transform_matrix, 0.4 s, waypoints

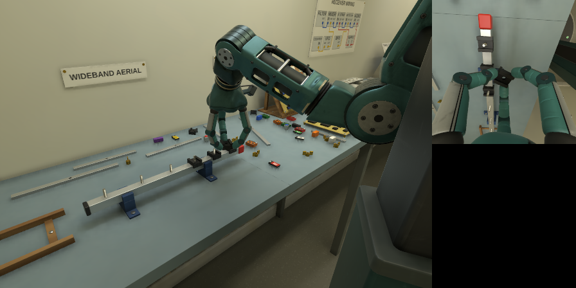R 187 372 102, 1 -1 -100, -83 -56 0, 28, tips 0 -21 152, 20 12 152, -19 11 152. Base. Camera -344 186 368, 84 34 -44, 37 -93 0
matrix: 0.559 -0.829 0.007 0.187 -0.829 -0.559 -0.006 0.372 0.009 -0.003 -1.000 0.102; gripper: 0.028; thumb: 0.000 -0.021 0.152; index: 0.020 0.012 0.152; middle: -0.019 0.011 0.152
base: 0.000 0.000 0.000

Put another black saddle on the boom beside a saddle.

matrix: 0.785 -0.619 -0.001 0.115 -0.619 -0.785 -0.011 0.441 0.006 0.009 -1.000 0.102; gripper: 0.013; thumb: 0.000 -0.013 0.149; index: 0.007 0.006 0.145; middle: -0.005 0.005 0.146
